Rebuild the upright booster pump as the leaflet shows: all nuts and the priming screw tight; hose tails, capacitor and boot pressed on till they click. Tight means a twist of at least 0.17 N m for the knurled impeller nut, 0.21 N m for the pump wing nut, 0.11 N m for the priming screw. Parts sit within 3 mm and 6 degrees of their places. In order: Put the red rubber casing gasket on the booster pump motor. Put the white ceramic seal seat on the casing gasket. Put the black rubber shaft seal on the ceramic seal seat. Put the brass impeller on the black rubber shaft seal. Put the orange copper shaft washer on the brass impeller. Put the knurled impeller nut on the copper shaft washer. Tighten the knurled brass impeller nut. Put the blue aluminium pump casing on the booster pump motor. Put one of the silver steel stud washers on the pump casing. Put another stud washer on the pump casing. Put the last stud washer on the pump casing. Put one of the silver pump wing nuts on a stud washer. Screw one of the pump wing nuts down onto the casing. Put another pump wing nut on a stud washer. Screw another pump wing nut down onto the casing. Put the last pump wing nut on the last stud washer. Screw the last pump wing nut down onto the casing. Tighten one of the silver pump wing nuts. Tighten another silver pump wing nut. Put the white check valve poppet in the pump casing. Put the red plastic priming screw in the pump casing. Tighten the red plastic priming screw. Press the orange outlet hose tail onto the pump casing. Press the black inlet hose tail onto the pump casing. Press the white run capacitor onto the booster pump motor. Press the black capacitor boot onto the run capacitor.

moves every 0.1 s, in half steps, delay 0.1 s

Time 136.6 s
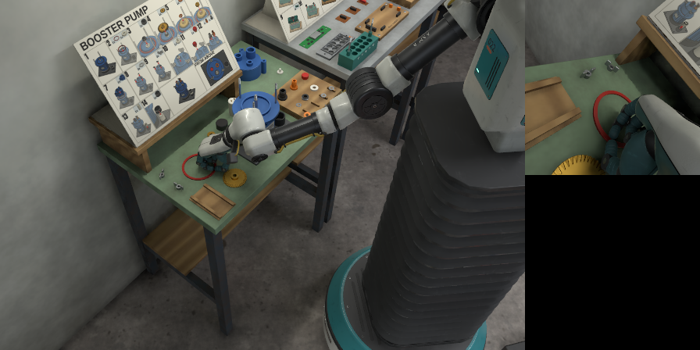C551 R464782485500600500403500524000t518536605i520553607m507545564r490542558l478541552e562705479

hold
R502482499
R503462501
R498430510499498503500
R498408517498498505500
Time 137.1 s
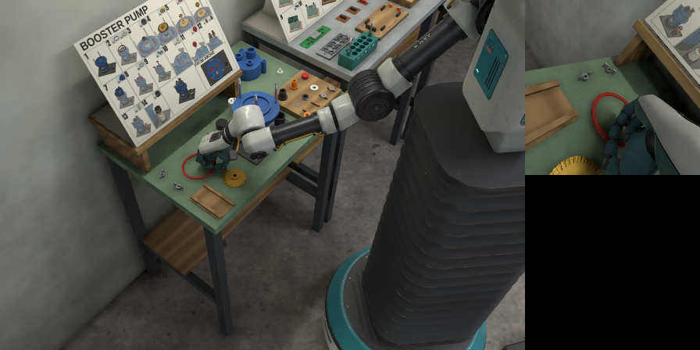C551 R464778485500600500403500524000t518536605i520553608m507545564r490542558l478541552e564707479

R496390527499498507500t500503499i500496498
R495382530499498507500
R494376532497496508500
R494376532497494508500
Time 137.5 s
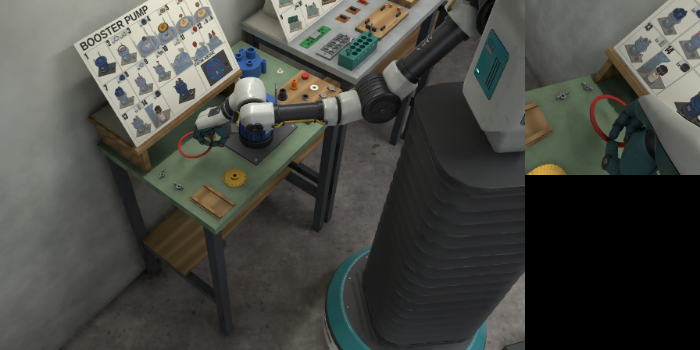C551 R463758490495600499403495522000t517536606i519552608m507545564r490542558l478541552e569711482

R496376531497492508500
R495376530499490507500
R494376532499486507500
R496378531499484507500
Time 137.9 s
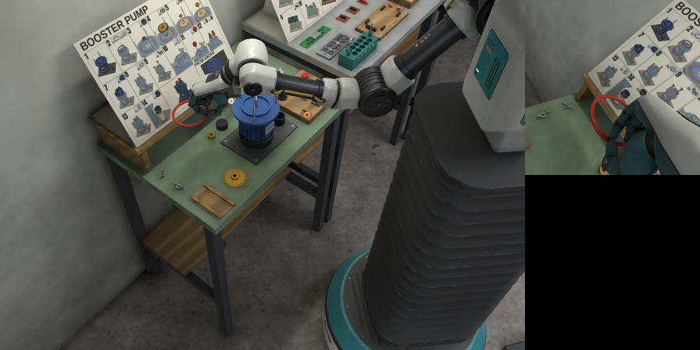C551 R461735496490599497402490517000t517536606i519552608m507545564r490542558l478541552e567710487

R503380539500480509500
R513386547501478506500
R533402564501474506500
R553424576503470505500
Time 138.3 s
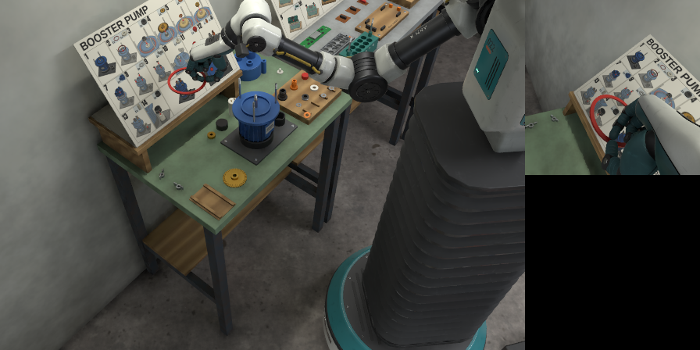C551 R462713504485599496401485504000t517536606i519552608m507545564r490542558l478541552e563707496

R573456584503466505500
R587482583502464504500
R598510571502464504500
R603530554501464502500
